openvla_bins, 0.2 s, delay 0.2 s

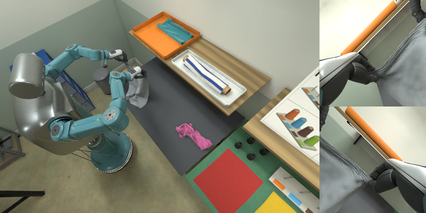R -117 -202 1022, 40 22 89, 63 -77 -10, 0, tips 15 47 121, 22 52 124, 4 52 123. L -259 -347 1136, 44 27 86, -73 66 17, 0, tips 14 -43 124, 22 -54 126, 4 -48 125. Base. Camera 1073, -13 -49 -86

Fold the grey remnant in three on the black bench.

139 128 144 128 128 128 0 128 128 128 128 128 128 128 128 128 139 128 143 128 128 128 0 128 128 128 128 128 128 128 128 128 128 128 128
